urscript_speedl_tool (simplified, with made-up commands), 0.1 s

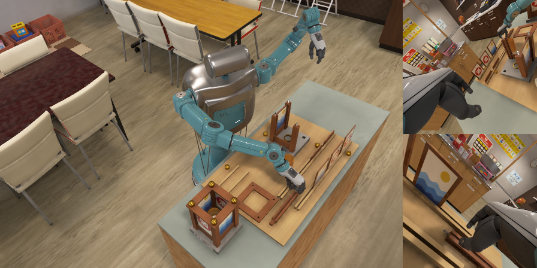R 313 1220 766, 7 99 -7, 73 -10 -68, 16, tips 15 25 125, 15 69 126, 6 43 74. L 507 946 1377, 0 100 0, -42 0 91, 20, tips 15 -22 124, 15 -72 126, 6 -43 74. Base. Camera 2101, -7 73 68, 100 10 0

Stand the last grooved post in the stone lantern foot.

right: speedl(in_tool([0.000, -0.005, 0.052, 0.00, 0.00, 0.00]), a=5)
right: rq_move(214)
right: set_thumb([0.000, 0.000, 0.000])
right: set_index([0.000, 0.000, 0.000])
right: set_middle([0.000, 0.000, 0.000])
left: speedl(in_tool([0.000, 0.000, 0.000, 0.00, 0.00, 0.00]), a=5)
left: rq_move(200)
left: set_thumb([0.000, 0.000, 0.000])
left: set_index([0.000, 0.000, 0.000])
left: set_middle([0.000, 0.000, 0.000])
set_base([0.000, 0.000, 0.00])
